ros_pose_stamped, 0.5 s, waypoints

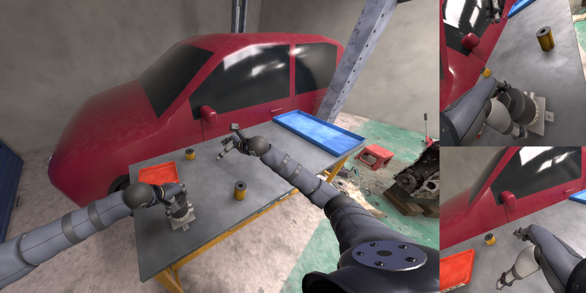R 622 -228 221, 39 60 -70, 84 -54 0, 96, tips 15 -12 123, 21 106 124, 4 106 125, -13 107 122, -28 104 102. L 498 13 102, 0 1 -100, -73 68 1, 91, tips 15 6 124, 21 -100 126, 4 -100 125, -13 -100 122, -28 -100 105. Base. Camera 130 -30 655, 73 -29 -62, -36 -93 0
right_pose: {position: {x: 0.6223, y: -0.2285, z: 0.2211}, orientation: {x: -0.809, y: -0.441, z: -0.342, w: 0.185}}
right_gripper: {position: 0.0960}
right_thumb: {thumb_x: 0.0150, thumb_y: -0.0121, thumb_z: 0.1231}
right_index: {index_x: 0.0211, index_y: 0.1057, index_z: 0.1242}
right_middle: {middle_x: 0.0039, middle_y: 0.1063, middle_z: 0.1253}
right_ring: {ring_x: -0.0125, ring_y: 0.1067, ring_z: 0.1216}
right_little: {little_x: -0.0281, little_y: 0.1044, little_z: 0.1022}
left_pose: {position: {x: 0.4981, y: 0.0126, z: 0.1024}, orientation: {x: -0.397, y: 0.918, z: 0.006, w: 0.001}}
left_gripper: {position: 0.0912}
left_thumb: {thumb_x: 0.0150, thumb_y: 0.0065, thumb_z: 0.1242}
left_index: {index_x: 0.0208, index_y: -0.0999, index_z: 0.1255}
left_middle: {middle_x: 0.0038, middle_y: -0.0996, middle_z: 0.1254}
left_ring: {ring_x: -0.0127, ring_y: -0.1001, ring_z: 0.1220}
left_little: {little_x: -0.0275, little_y: -0.1000, little_z: 0.1047}
base: {forward: 0.0000, left: 0.0000, turn_left: 0.000}

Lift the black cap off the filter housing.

right_pose: {position: {x: 0.6225, y: -0.2292, z: 0.2207}, orientation: {x: -0.809, y: -0.441, z: -0.341, w: 0.185}}
right_thumb: {thumb_x: 0.0149, thumb_y: -0.0120, thumb_z: 0.1231}
left_pose: {position: {x: 0.5000, y: 0.0137, z: 0.1036}, orientation: {x: -0.014, y: 1.000, z: 0.003, w: -0.002}}
left_gripper: {position: 0.0910}
left_thumb: {thumb_x: 0.0149, thumb_y: 0.0067, thumb_z: 0.1241}
left_index: {index_x: 0.0206, index_y: -0.0994, index_z: 0.1252}
left_ring: {ring_x: -0.0126, ring_y: -0.1003, ring_z: 0.1220}
left_little: {little_x: -0.0277, little_y: -0.1008, little_z: 0.1044}
base: {forward: 0.0000, left: 0.0000, turn_left: -0.001}
